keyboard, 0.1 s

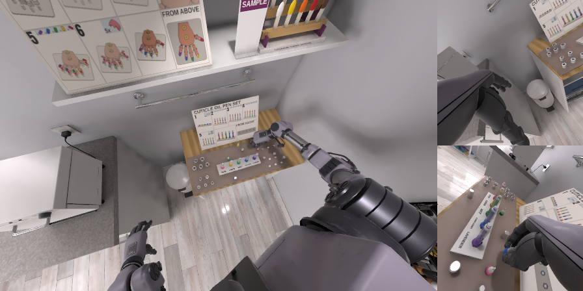R 246 870 379, 1 100 1, -100 1 -2, 10, tips 15 36 124, 22 61 125, 5 61 125, -12 41 57, -27 39 53. L -290 731 -113, 0 100 0, 41 0 -91, 96, tips 15 12 123, 26 -105 124, 5 -106 125, -16 -106 122, -40 -102 103. Base. Camera 960, 0 92 40, 100 0 0

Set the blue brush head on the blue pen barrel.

R> a8 r10 s12 q10 x10
